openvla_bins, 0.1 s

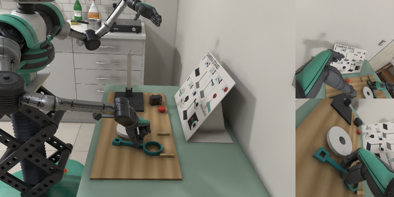R -37 169 1004, 17 91 38, 25 -42 87, 8, tips 15 33 125, 24 56 126, 6 56 125, -10 40 65, -21 39 59. L -1 -393 1323, -1 80 -60, -100 -7 -7, 96, tips 15 12 123, 21 -106 124, 4 -106 125, -13 -107 122, -28 -104 102. Base. Camera 622, 5 -90 -44

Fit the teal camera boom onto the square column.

128 127 128 128 128 128 0 128 128 128 128 128 128 128 128 128 128 128 127 129 128 127 128 128 128 128 128 128 255 128 128 128 128 128 128 128 128 128 128 128 128 128 128 128 128 128 128
